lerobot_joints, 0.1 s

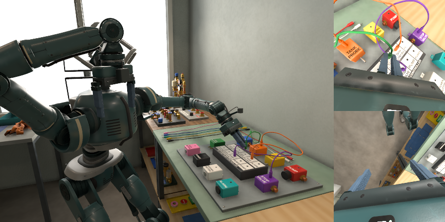R joints 156 45 -110 107 -38 105 -119, 300 -189 367, 0 0 -100, 0 100 0, 110. L joints 59 72 -57 112 60 -56 -147, 546 324 101, 69 -13 -71, -18 -98 0, 10. Torso joints 294. Base. Camera 750 -601 519, -54 80 -27, 83 55 -3
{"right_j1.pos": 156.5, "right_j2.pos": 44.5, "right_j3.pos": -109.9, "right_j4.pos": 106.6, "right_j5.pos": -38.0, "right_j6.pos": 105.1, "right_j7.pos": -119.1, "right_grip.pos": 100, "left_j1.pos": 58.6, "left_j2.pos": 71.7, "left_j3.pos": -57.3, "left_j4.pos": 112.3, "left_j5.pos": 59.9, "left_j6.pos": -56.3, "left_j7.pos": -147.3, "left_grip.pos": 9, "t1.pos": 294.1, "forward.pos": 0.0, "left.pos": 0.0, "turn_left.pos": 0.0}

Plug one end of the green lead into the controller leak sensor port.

{"right_j1.pos": 156.5, "right_j2.pos": 44.5, "right_j3.pos": -109.9, "right_j4.pos": 106.6, "right_j5.pos": -38.0, "right_j6.pos": 105.1, "right_j7.pos": -119.1, "right_grip.pos": 100, "left_j1.pos": 57.9, "left_j2.pos": 71.6, "left_j3.pos": -57.7, "left_j4.pos": 112.3, "left_j5.pos": 58.6, "left_j6.pos": -55.7, "left_j7.pos": -147.0, "left_grip.pos": 0, "t1.pos": 294.1, "forward.pos": -0.2, "left.pos": 0.0, "turn_left.pos": 0.0}
